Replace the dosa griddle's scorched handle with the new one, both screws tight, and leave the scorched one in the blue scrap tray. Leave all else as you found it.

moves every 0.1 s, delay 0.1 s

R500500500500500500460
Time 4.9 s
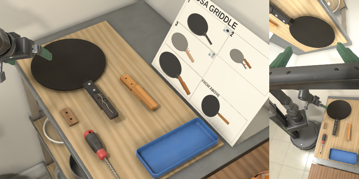C548 R422707473526581552404525509110e325629409

R501501497497497498460
R504502493491492496460
R506503490488488495500
R506504489487487494500
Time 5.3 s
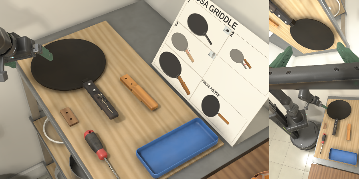C548 R423707471526584547404529499104e326629410

R506504488487487494471
R506503488487486495500
R506503488487486496500
R506503488488486496500
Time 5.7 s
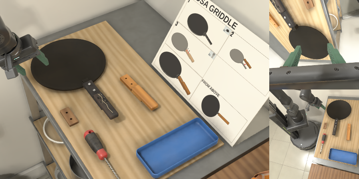C548 R426709466524590536410535474064e329628412

R505503488488486496500
R505503487487486496500
R505503488487486497500
R506502488488486497500
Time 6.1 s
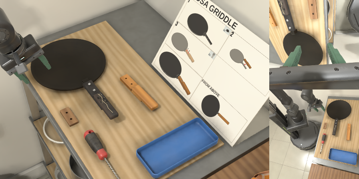C548 R428710461523594524420533450064e332628414

R506502488488485498500
R506502488488485498500
R506503488488486499500
R505502488488486499500
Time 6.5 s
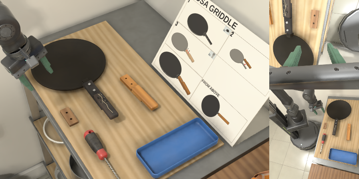C548 R431711455522597511436523426064e336627416

R505502488488485499500
R505502488488485500500
R506502489488485500500
R506502489488485500500
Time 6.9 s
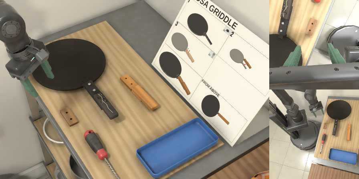C548 R434712450522598499455509411064e339627418

R506502489488485501500
R506501489488485501500
R506501489488485502500
R505501489488485502500
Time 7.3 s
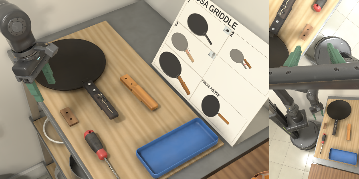C548 R436713446522597488473495404064e342626420

R506501490489485502500
R506501490489485503500
R506502490488485503500
R506502491488485503500
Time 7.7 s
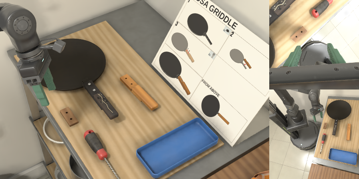C548 R439713441522595477496478403064e345626422

R506501491489485504500
R506501491489485504500
R507502492488485504500
R506502492488486505500
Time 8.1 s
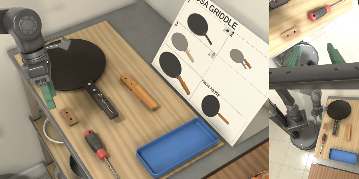C548 R442714438524591467519462409064e349626424

R506501492489486505500
R507501492489486505500
R507501493489486505500
R507502494488486506500
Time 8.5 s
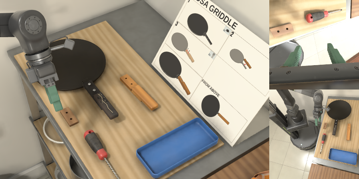C548 R445715434525587457540450423064e353627427

R507502494488486506500
R507502494489486506500
R507502494489486507500
R507503495488486507500
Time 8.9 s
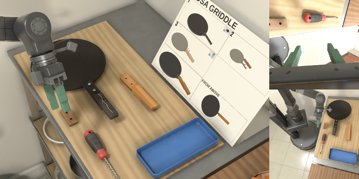C548 R448716432527581448559443443064e357627430

R507503496488486507500
R507503496489487507500
R507502496489487507500
R507503496488487508500
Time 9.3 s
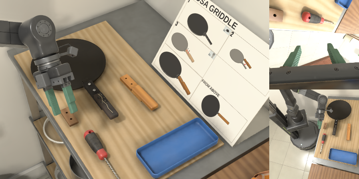C548 R451717430530574440574442466064e361628432

R507504497488487508500
R508504498488488508500
R507504498488488508500
R507504499488488508500
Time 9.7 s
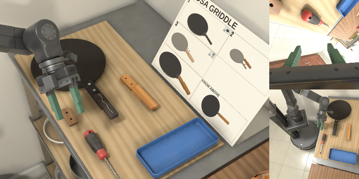C548 R455719429534567434585448491064e366629435

R507504499488488508500
R508505499488488509500
R508505500488488509500
R508506500488488509500
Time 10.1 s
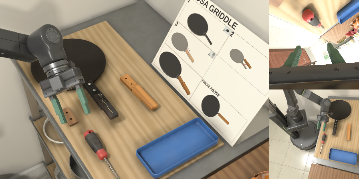C548 R459721428538559429590460516064e371631439

R507506501488488509500
R507506501488489509500
R508506502488489509500
R508507502488489509500
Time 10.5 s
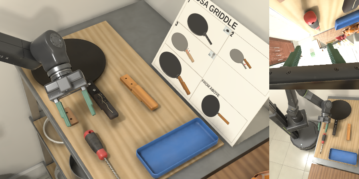C548 R462724429543551426590477537064e376633442

R508508503487489509500
R507508503487489510500
R505506503491492507500
R502503501496497503500
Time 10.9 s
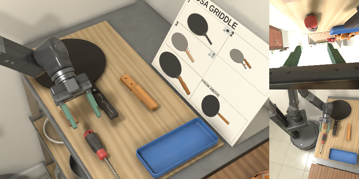C548 R466727430549543424585498553064e382635446

hold
hold
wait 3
R498498499
hold
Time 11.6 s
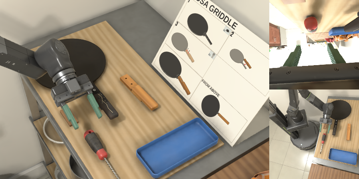C548 R466728431549542424584500554064e383636446

R498499500
hold
hold
R501508495
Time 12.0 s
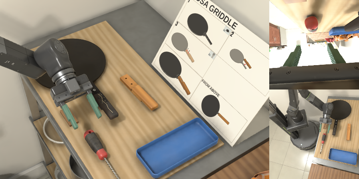C548 R466727430549542424584500554064e383636446

R504518490
R507526487
R507527487
R505524489
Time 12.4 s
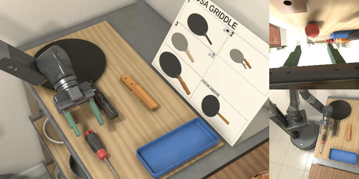C548 R468736426549542424584500554064e391640447

R503519491
R502513494
R502509496
R500504498
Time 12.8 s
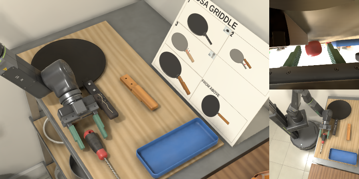C548 R470743423549542424584500554064e396642448

hold
R499499500
R499499500500500500460
R499499500500500500460
R499499500500500500460
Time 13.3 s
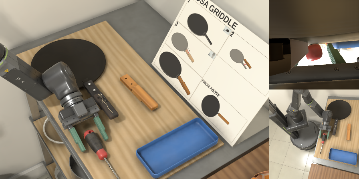C548 R470744423549542424584500554064e397643448

hold
R499500500500500500460
R499500500500500500467
hold
hold
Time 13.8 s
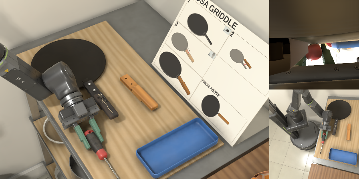C548 R470744423549542424584500554033e397643448

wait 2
R499498500
R499492500e500493500
R499484500e501485500
R499477500e500479500
R499473500e497476498
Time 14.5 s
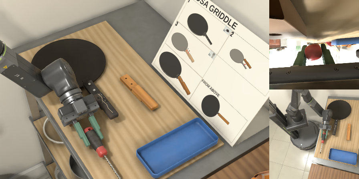C548 R470740423549543424584500554033e397640448

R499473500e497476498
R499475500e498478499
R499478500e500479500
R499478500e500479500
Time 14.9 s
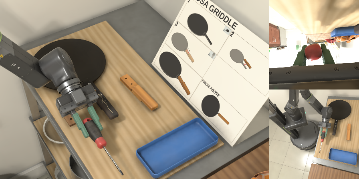C548 R470729423549543424584500554033e395630447

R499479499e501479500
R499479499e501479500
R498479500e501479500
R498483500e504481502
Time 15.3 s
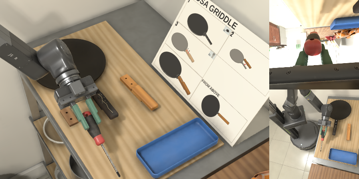C548 R470720423549543424584500554014e396621447

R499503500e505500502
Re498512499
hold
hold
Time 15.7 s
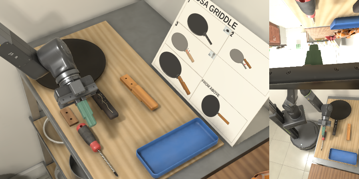C548 R470720423549543424584500554000e397620448

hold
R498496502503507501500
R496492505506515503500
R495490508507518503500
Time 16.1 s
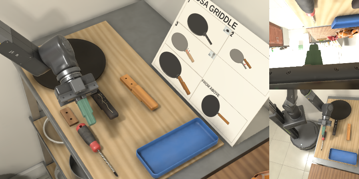C548 R470719423543545422588500548000e395620448

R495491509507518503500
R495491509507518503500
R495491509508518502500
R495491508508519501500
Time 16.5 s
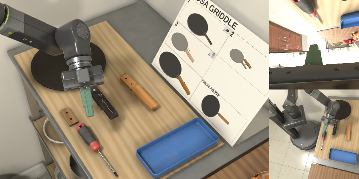C548 R468715427519555419597500523000e395620450

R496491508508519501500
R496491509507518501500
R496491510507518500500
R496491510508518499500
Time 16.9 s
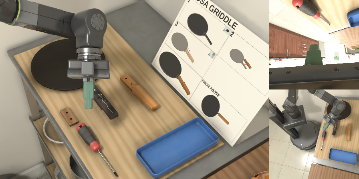C548 R467712431497564424600500497000e397622451

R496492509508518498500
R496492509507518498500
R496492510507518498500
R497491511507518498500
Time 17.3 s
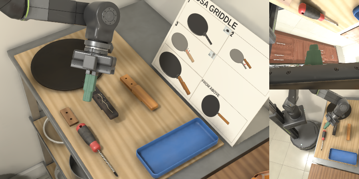C548 R465708436478574436594500467000e400623450

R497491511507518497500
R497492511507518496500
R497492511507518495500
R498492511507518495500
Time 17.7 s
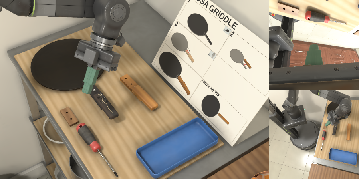C548 R465705440468580450584500446000e401623449

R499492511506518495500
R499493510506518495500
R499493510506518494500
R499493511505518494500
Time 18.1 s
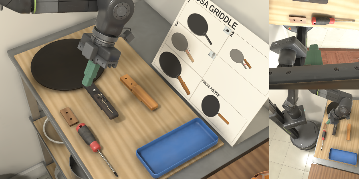C548 R465703445463587467567500426000e401622446

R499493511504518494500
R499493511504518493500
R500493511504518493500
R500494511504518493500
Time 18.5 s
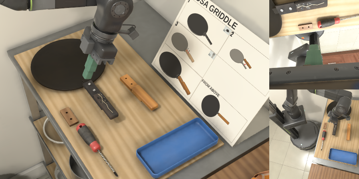C548 R465700450465592482545500411000e399620444

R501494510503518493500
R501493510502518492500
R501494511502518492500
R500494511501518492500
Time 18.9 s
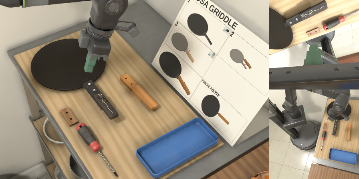C548 R466698454472596494520500402000e395618441

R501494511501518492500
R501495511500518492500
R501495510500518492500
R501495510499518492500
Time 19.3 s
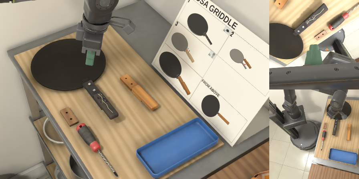C548 R467696459482598501493500400000e390615440

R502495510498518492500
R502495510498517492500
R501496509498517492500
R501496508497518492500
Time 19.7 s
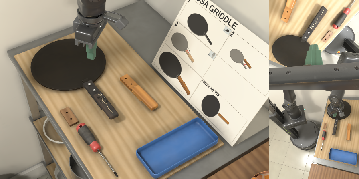C548 R468694463494600502467500405000e385613440

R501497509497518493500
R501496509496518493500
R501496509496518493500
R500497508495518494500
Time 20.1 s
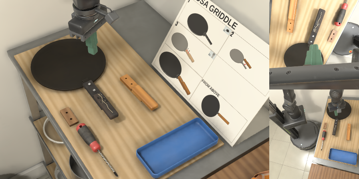C548 R469693467505600497443500418000e381612441

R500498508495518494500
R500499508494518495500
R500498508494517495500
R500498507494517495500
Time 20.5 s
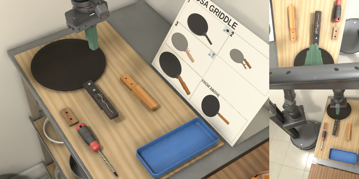C548 R469692471511599486423499436000e380612444

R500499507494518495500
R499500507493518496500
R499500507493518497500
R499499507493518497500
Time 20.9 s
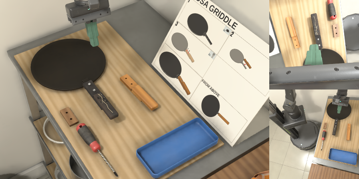C548 R470692474512596474409500458000e382614449

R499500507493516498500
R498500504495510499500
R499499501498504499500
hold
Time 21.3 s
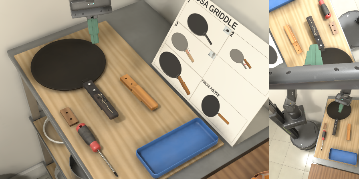C548 R469692476508593464403499476000e386617454

hold
R498503498503493501540
R497505497506485502540
R496505495507482502540
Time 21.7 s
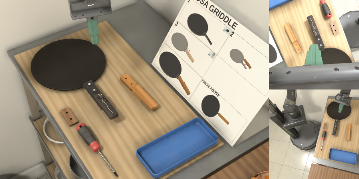C548 R469693476510594467405499470000e385616454

R496505495507482503540
R497505496507483503540
R496505496507483504540
R496505496506482504524
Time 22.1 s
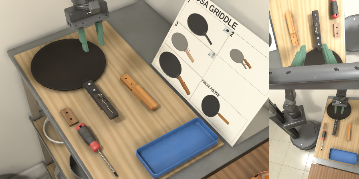C548 R468696474513597480416500446050e381613448

R496505495506482504500
R495505495506483505500
R495505496505483505500
R495505495505483506500
